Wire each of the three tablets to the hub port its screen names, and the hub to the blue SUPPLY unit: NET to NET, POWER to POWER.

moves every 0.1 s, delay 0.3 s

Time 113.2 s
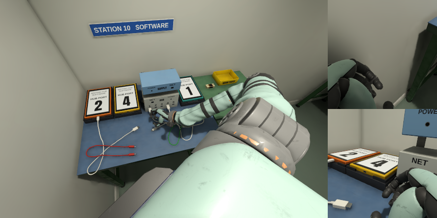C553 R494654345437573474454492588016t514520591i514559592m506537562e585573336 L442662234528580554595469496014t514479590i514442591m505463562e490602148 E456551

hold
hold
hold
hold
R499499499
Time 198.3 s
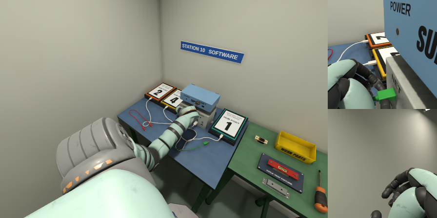C543 R627603253544553572586452483014t514521591i514558591m505536563e585603152 L527649406540576551582496442006t512474591i515450594m506462553e480622314 E555542

L493498492500506504500t501501501m500502506
L493498493500505504500t501497500m500500505
L496499496500503502500i500501500m500499504
hold
L500500499t500499500
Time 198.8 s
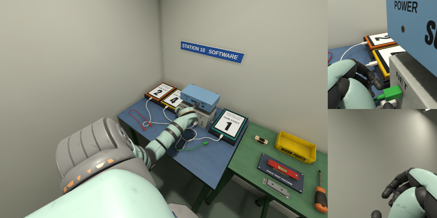C543 R626603253544553572586452483014t514521591i514558591m505536563e584603152 L525649404540578549578499438014t514480590i514443592m506464558e476623313 E555542

hold
hold
hold
L498497500t501496500i501505500
L498497501
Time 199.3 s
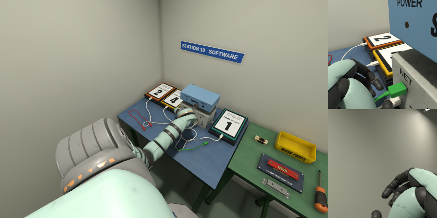C543 R627603253544553572586452483014t514521591i514558591m505536563e585603152 L525649403540578548577500436011t514477590i514444592m506463562e474623312 E555542

Li500505500
Lt500498500i500505500
Lt500498500i501505500
Li501505500
L500498501t500497500i501505500
L502498502t499497500i500505499
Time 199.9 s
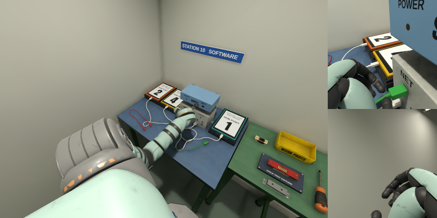C543 R627603253544553572586452483014t514521591i514558591m505536563e585603152 L524649403540578548577500436003t515473590i515451592m506463562e474623312 E555542

L502498502t500499500
L504499503t501495497i501505497
L505499504t502489494i502510493m500500497
L506498504t502485491i503514490
L505499504i503514491
